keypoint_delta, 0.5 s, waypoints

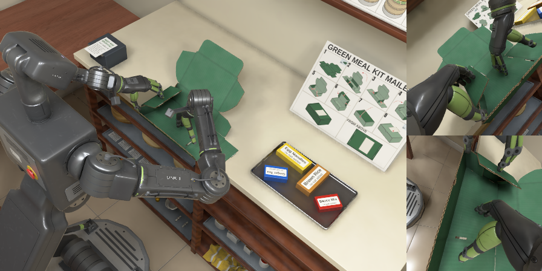R -6 1202 1038, 11 97 -20, -46 23 86, 96, tips 15 -12 123, 21 106 124, 4 107 126, -13 107 121, -28 104 102. L -145 1146 1133, 32 94 12, -86 34 -38, 77, tips 16 -2 124, 21 -95 125, 4 -92 125, -13 -92 122, -27 -90 109. Base. Camera 2084, 3 76 65, 100 -5 0

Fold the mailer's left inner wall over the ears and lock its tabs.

R499509503502494492502502490t500500500i500500500m499509498r500500501l500500500 L509491499484491497450527486t500481500i499511501m500505500r500500500l499498499
